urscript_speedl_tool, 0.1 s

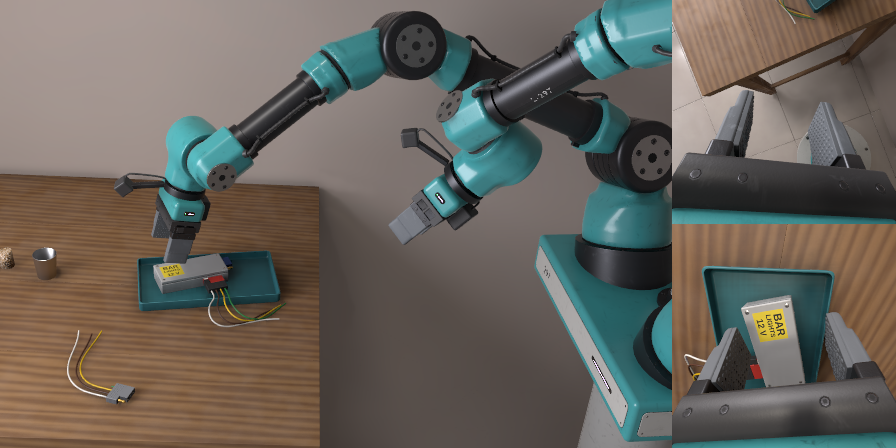R -237 908 1403, -25 96 -10, -40 -1 92, 72. L 153 740 1226, -61 78 14, 48 22 85, 54. Camera 984, 3 52 85, 100 -6 0

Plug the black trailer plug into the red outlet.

speedl(in_tool([-0.007, 0.142, -0.152, 0.00, 0.00, 0.00]), a=5) # right
rq_move(59) # right
speedl(in_tool([0.000, 0.000, 0.000, 0.00, 0.00, 0.00]), a=5) # left
rq_move(109) # left
